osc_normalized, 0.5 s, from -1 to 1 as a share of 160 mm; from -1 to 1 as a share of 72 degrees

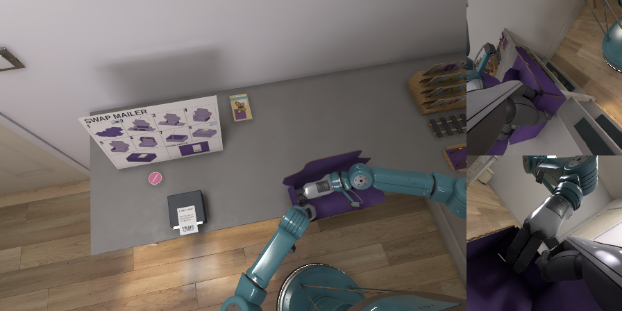R 523 79 850, 19 35 -92, 3 93 36, 0, tips 34 70 95, 21 43 63, 5 40 64. L 473 111 831, 34 17 -93, 2 98 19, 5, tips 15 -53 123, 22 -72 125, 4 -73 123. Base. Camera 386 373 1812, 34 -11 -93, -31 -95 0

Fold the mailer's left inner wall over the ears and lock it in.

[0.005, -0.019, -0.044, -0.003, 0.001, 0.004, 1.00, 0.000, -0.032, 0.038, -0.005, 0.006, -0.008, 0.000, 0.000, 0.000, -0.001, 0.004, 0.002, 0.000, 0.000, 0.000, 1.00, -0.007, 0.058, 0.032, 0.001, -0.057, 0.018, 0.003, -0.020, 0.010, 0.000, 0.000, 0.000]
